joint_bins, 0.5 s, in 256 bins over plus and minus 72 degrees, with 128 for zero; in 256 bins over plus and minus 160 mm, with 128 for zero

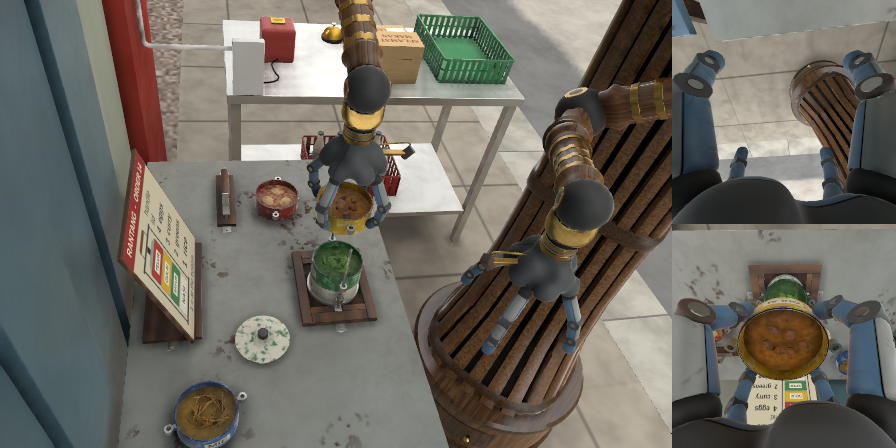R joints 70 90 -114 117 78 -69 44, 552 -389 278, 0 0 -100, 100 9 0, 113, tips 0 -68 178, 66 -1 179, 0 65 179, -67 -1 179. L joints -93 53 95 118 -54 -103 68, 497 7 249, 0 0 -100, 0 -100 0, 195, tips 0 110 179, 110 0 179, 0 -110 179, -110 0 179. Torso joints 522. Base. Camera 1233 43 1032, -59 -39 -71, -64 75 13

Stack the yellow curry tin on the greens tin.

127 124 124 127 122 129 129 128 128 127 128 129 128 128 128 128 128 128 128 128 128 128 128 128 128 128 128 255 128 128 128 128 128 128 128 128 128 128 128 128 128 128 128 128
